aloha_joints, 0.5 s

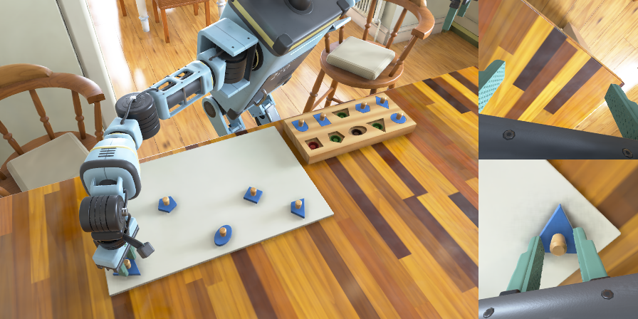R joints 108 94 -75 51 -93 95 -72, 277 -816 36, 0 0 -100, 49 -87 0, 33. L joints 154 62 -96 93 109 -114 34, 463 401 245, 0 0 -100, 0 100 0, 110. Torso joints 393. Base. Camera 748 -935 853, -46 49 -74, 73 68 0
[2.679, 1.080, -1.681, 1.619, 1.896, -1.988, 0.591, 1.00, 1.889, 1.642, -1.310, 0.896, -1.622, 1.654, -1.264, 0.30, 0.393, 0.000, 0.000, 0.000]

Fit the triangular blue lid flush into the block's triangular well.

[2.680, 1.079, -1.682, 1.619, 1.896, -1.988, 0.591, 1.00, 1.885, 1.644, -1.314, 0.898, -1.615, 1.648, -1.264, 0.08, 0.393, 0.000, 0.000, 0.000]
